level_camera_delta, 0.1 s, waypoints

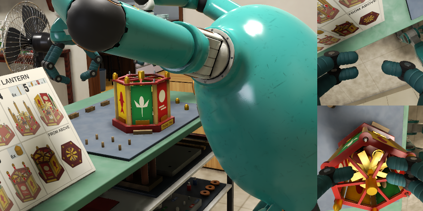R -40 242 1442, 5 100 -4, 84 -6 -54, 41, tips 0 -30 130, 12 28 131, -12 29 131. L -199 195 974, -1 100 0, 85 1 53, 29, tips 0 24 130, 12 -23 131, -12 -23 131. Base. Camera 445, -1 26 97, 100 4 0

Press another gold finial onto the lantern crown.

R527521540500501498501t500499500i500500500m500500500 L500500501t500501500i500499500m500499500
